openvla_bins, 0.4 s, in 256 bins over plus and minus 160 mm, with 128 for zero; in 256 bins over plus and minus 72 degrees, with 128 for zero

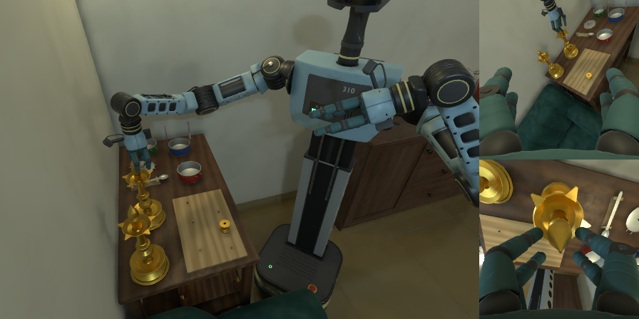R -341 13 949, -3 79 62, -52 -54 66, 38, tips 18 -27 131, 19 27 131, -19 27 131, -19 -26 131. L 190 -81 604, -82 25 52, 51 -11 85, 112, tips 19 66 131, 19 -66 131, -19 -66 131, -19 66 131. Base. Camera 867, 2 -80 -60

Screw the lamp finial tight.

117 127 134 129 60 77 87 128 128 128 128 128 128 128 128 128 128 128 128 128 128 128 128 128 128 255 128 128 128 128 128 128 128 128 128 128 128 128 128 128 128
